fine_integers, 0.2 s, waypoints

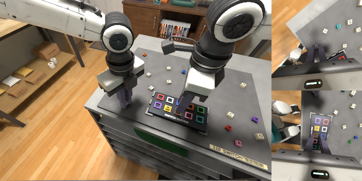R 353 -146 74, 0 0 -100, 92 -39 0, 26. L 389 37 31, 0 0 -100, 68 -73 0, 15. Base. Head 0 52. Camera 145 0 412, 62 0 -79, 0 -100 0
35266,-14600,7449,-26139,-17368,-55,2642,38924,3728,3084,29214,11511,45,1498,0,0,0,2,9063

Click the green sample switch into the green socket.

37766,-15999,8349,-27152,-15741,-58,2642,39026,3728,3684,29219,11509,22,1229,-2,1,-2,-5,9060
